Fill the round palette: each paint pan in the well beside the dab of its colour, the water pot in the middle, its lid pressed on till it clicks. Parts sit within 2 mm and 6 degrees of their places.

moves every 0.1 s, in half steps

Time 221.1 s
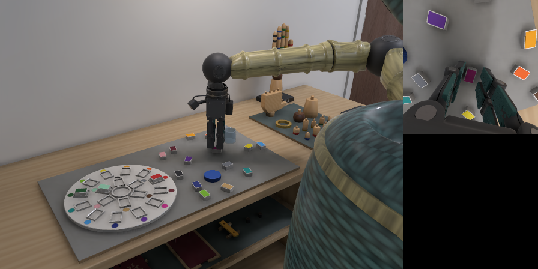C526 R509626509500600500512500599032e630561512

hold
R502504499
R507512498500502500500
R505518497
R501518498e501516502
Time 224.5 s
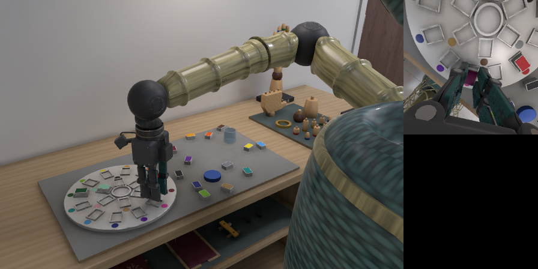C526 R469623439500600500543500590020e570550502

hold
hold
R500508500
R500516500
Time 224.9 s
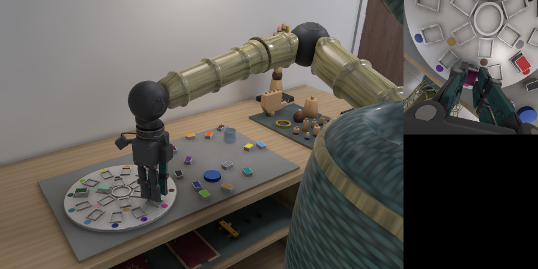C526 R469624439500600500543500590020e570550502

R498522499
R500520500
R500512500
R500504500
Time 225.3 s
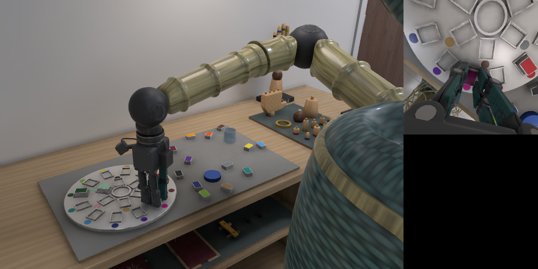C526 R469627439500600500543500590020e570552502

hold
hold
R500502500500500500510
R500498500500500500505
R500490500
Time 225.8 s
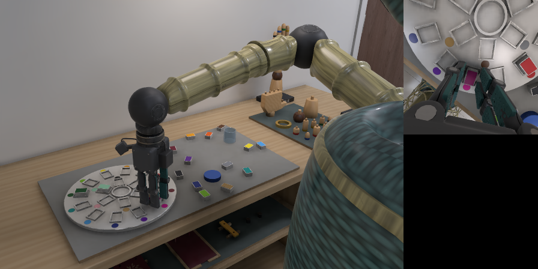C526 R469627439500600500543500590026e570552502

R504480501
R517472507500502500500
R536470514500504500507
R560478523500506500500
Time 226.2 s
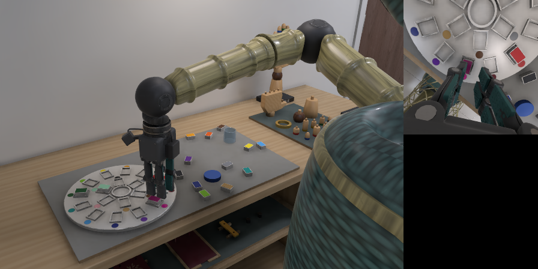C526 R474621441500600500545500589030e575549503

R581490531500508500500e584500525
R588498535498510499500
R588502535498508499500
R588502535501508498500
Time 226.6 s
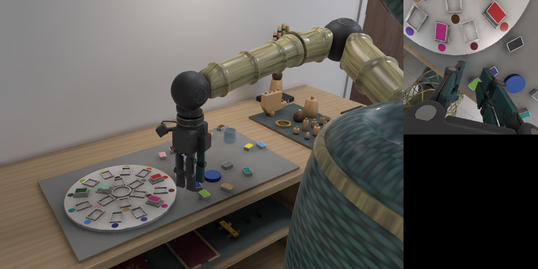C526 R493621448499600500550501586032e595549508

R590504533501510498500e598506515
R586508534501510498500e594512512
R576512532501508498500e585512507
R556516522501506498500
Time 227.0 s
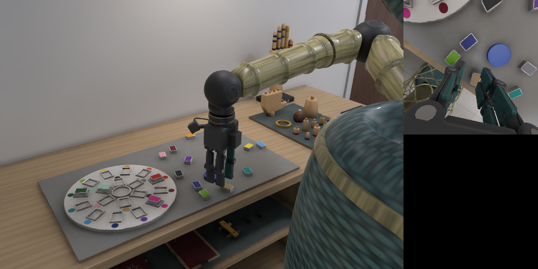C526 R511623455500600500556500583032e616550510

R536518512501504498500
R517512507
hold
R498500499
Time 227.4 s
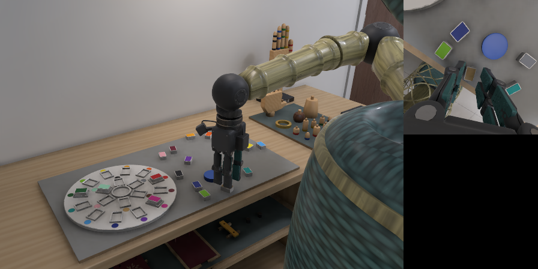C526 R515625456500600500557500582032e621552510

hold
R500502500
R501512498500496500500
R501524496500494500500
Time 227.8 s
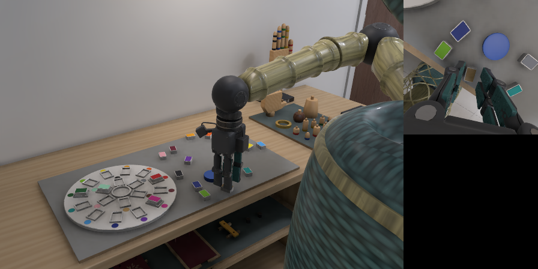C526 R515626456500600500556500583032e621552510

R501522496500496500500
R501514498
hold
R500502500500498500484
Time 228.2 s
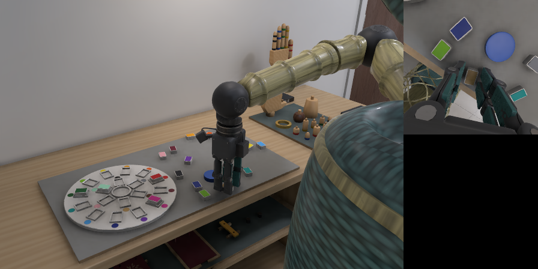C526 R515630456500600500555500584032e620554511

hold
hold
R501500498500498500500
hold
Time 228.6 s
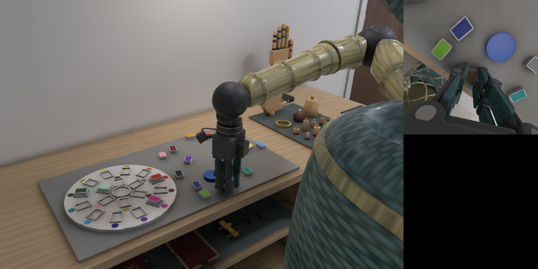C526 R515630456500600500553500585020e620554511

hold
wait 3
R500484500
R496468499500502500500
R479466494500508500500e484486498
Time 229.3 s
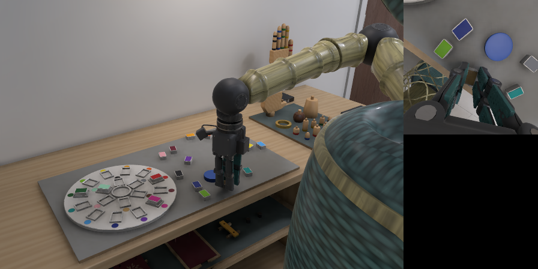C526 R515628456500600500553500585020e621552510

R458474488500516500500
R427480480500522500500
R406482474500526500500
R396486469500528500500e390482484
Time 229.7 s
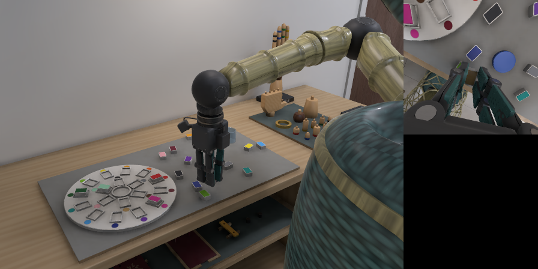C526 R500622452501600500566499575020e605547509

R396490471499528502500e393490481
R396492471499528502500e396492477
R394494471499528502500e398492472
R394498471499528502500e399496468
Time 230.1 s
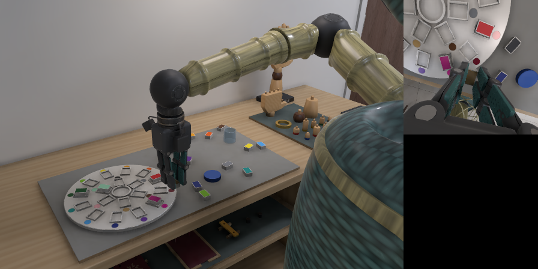C526 R477620446501600500581500559020e581545504

R396502471501528502500e404496465
R402504473501530502500e409498462
R412508473499528502500
R433512481499522502500
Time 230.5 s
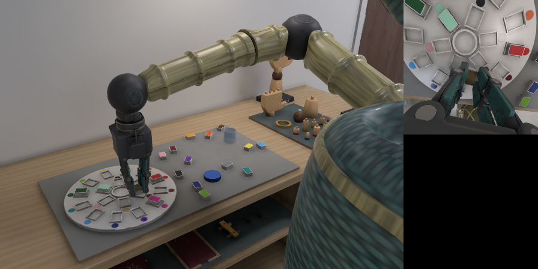C526 R456621440501600500591499541020e561545496

R457516490501516502500
R479512494
R494504498
hold
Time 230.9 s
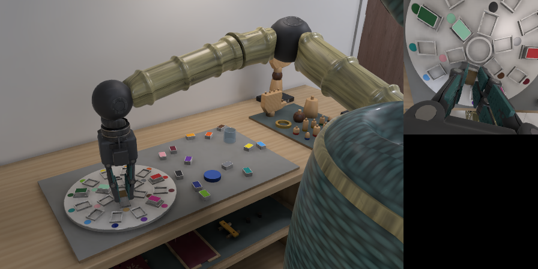C526 R450623438500600500594500534020e555545493

hold
hold
hold
R502500501
hold
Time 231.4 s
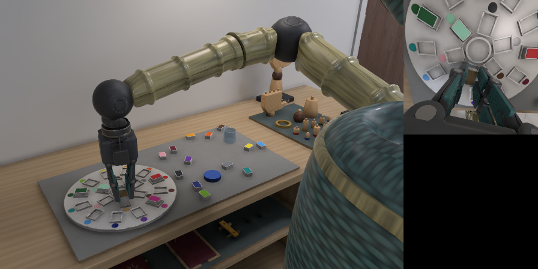C526 R450623438500600500594500534020e556545494

hold
hold
R500508500500502500500
R500518500
R500522500
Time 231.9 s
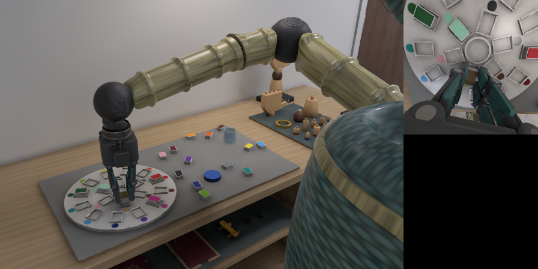C526 R450625438500600500594500533020e556546494

R498520499
R498512499
hold
hold
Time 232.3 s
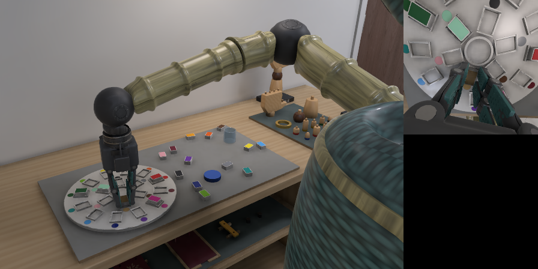C526 R450627438500600500594500533020e555547494

R500502500500500500510
R500498500500500500505
R500490500
R501478502
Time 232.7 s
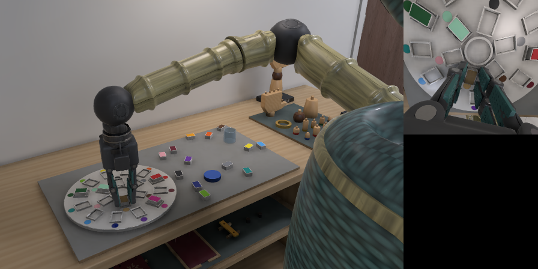C526 R450627438500600500594500533025e555547494

R511470513
R523470529
R542480551500502500500e553500527
R554494567501504498500
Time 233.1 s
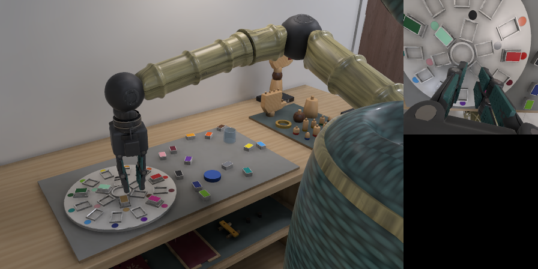C526 R457621447500600500595500532025e563545497

R558502574
R559502572498502499500
R559502570500502500500
R559506572500504500500
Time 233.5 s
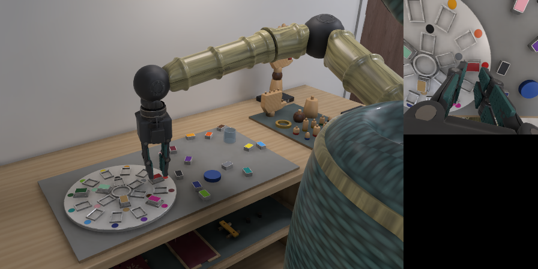C526 R468621461500600500595501531025e580545504

R555510569e574516525
R551512564501502498500
R539516548501502498500
R525516530
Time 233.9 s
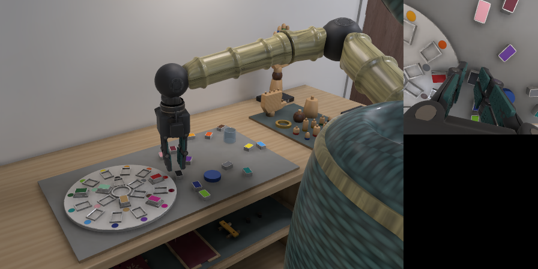C526 R480624475500600499596500529025e594548508

R511512513
hold
hold
hold
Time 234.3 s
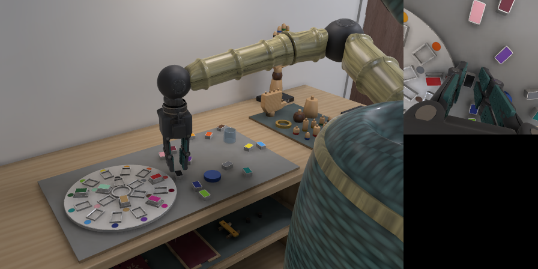C526 R481625476500600500596500529025e595549508

hold
R497500503
R496500505
R497500503500502500500
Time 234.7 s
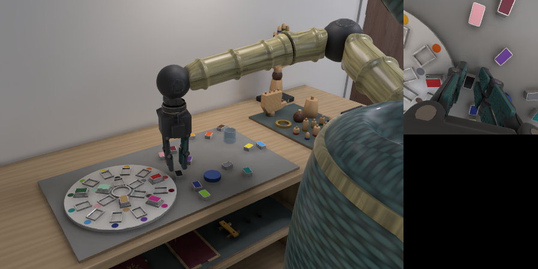C526 R480626477500600500596500528025e595549508

hold
hold
R502506501502498501500
R504514501
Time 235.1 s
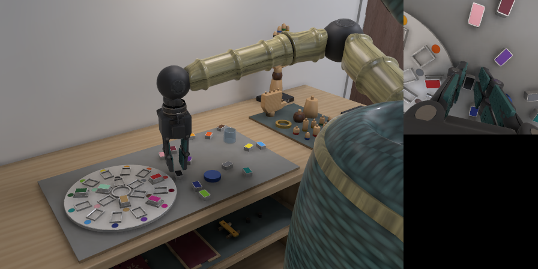C526 R480626477500600500596500528025e595549508

R504520501500498500500
R502520501
R501512498
R499504498500500500491
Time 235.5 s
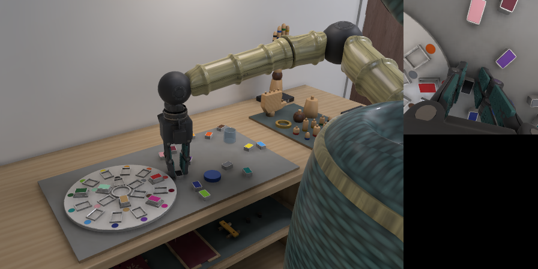C526 R481630477500600500596500529025e595551509

R498500499500502500500
R500500500
hold
hold
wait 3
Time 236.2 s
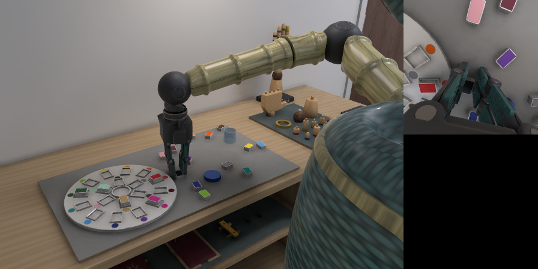C526 R481630477500600500596500528020e595551509

R500482500
R496466499
R481456495
R460458487e463488490
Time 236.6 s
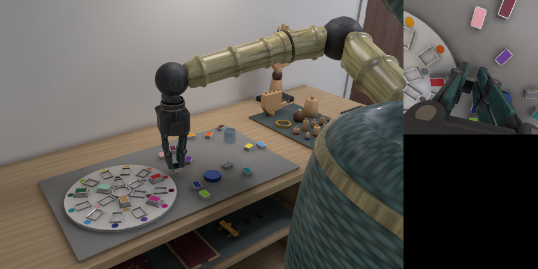C526 R478623476500600500596500528020e594548508

R431466479500498500500
R410474473500496500500
R400482470500496500500
R398492470502496501500
